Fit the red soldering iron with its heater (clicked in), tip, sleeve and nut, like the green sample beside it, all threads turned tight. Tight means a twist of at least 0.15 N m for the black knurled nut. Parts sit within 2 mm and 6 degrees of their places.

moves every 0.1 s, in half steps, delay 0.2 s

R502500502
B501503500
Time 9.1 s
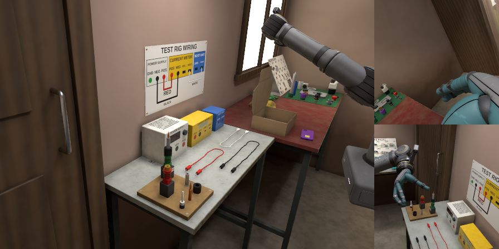C523 R599522512507534594599511488081t513490603i518589604m503590605e622538423

B505509500
B510518500
B515528500
B520537500
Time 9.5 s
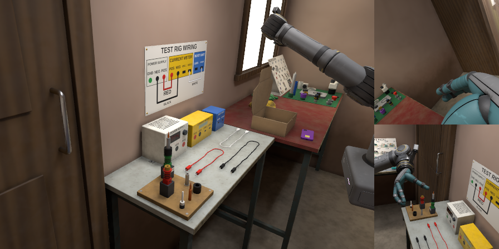C523 R597522511507534594599512488081t513490603i518589604m503590605e621538422

B525545500
B528551500
B530556500
B532560500
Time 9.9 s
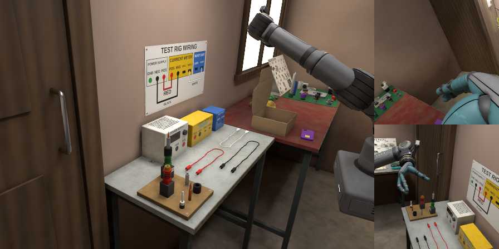C523 R583522499507534594599511488081t513490603i518589604m503590605e608538412

B534562500
B535563500
B533562500
B532560500
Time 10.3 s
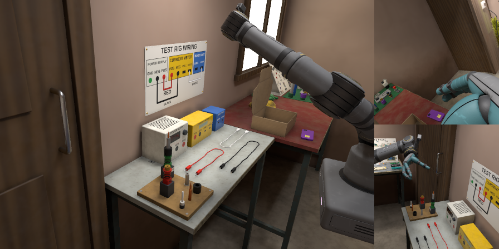C523 R561522483507534594599512488081t513490603i518589604m503590605e586538395

B530556500
B528551499
B523543500
B519535500
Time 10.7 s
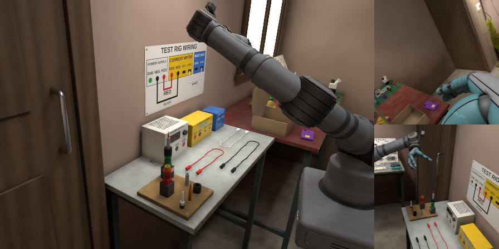C523 R538522466507534594599511488081t513490603i518589604m503590605e564538378

B515526500
B510517500
B505508500
hold
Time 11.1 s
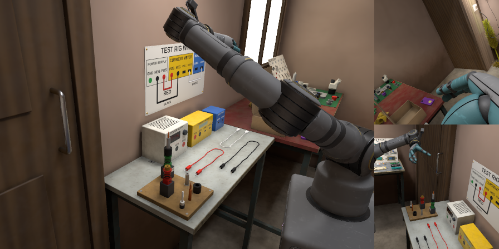C523 R526522456507534594599511488081t513490603i518589604m503590605e551538367

hold
hold
hold
R501504496
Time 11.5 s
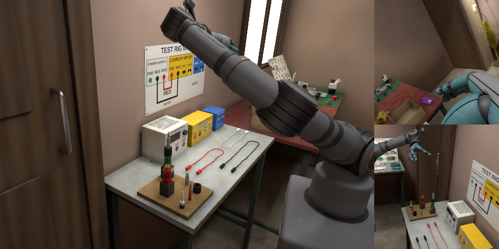C523 R525522456507534594599511488081t513490603i518589604m503590605e549538365

R503516496e496516507
R503534496e496534507
R501550496e496550507
R501558496e497556505
